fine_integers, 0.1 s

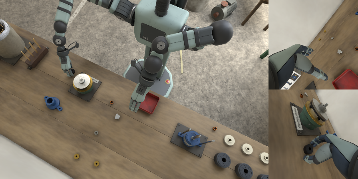R 475 -372 16, 1 1 -100, 82 58 1, 43, tips 13 12 104, 20 67 105, 6 67 106, -8 34 55. L 519 103 244, 0 0 -100, -100 0 0, 81, tips 13 10 103, 18 -89 104, 3 -89 105, -11 -90 102. Base. Camera 765 198 994, -35 -16 -92, -47 88 3
47455,-37237,1630,14390,27858,206,4272,1261,1169,10433,1984,6707,10546,559,6694,10558,-833,3364,5459,51905,10328,24378,22212,-22210,-41,8060,1260,1027,10332,1776,-8898,10428,337,-8947,10526,-1057,-9014,10208,0,0,0

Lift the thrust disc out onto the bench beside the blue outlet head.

47471,-37251,2021,14392,27861,205,4284,1280,1124,10431,1935,6690,10546,555,6704,10554,-832,3356,5460,51900,10329,24387,22213,-22210,-18,8060,1259,1027,10332,1776,-8898,10427,337,-8947,10526,-1057,-9014,10208,-3,-3,-4
